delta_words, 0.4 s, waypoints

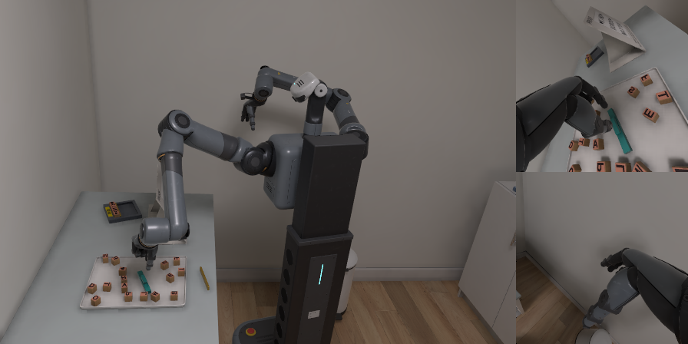R 12 628 1856, 0 100 0, -32 0 95, 96, tips 17 -13 122, 29 106 123, 6 107 125, -18 107 121. L -284 873 1132, -7 100 2, 47 5 -88, 13, tips 17 -26 124, 25 -67 125, 6 -44 75, -13 -40 67. Base. Camera 959, 4 42 91, 100 -8 0

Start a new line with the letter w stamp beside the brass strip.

R right 0 L right 41 down 16 near 90 ccw 36 tipright 4 close 1t500500500i500501500m500500500r500500500
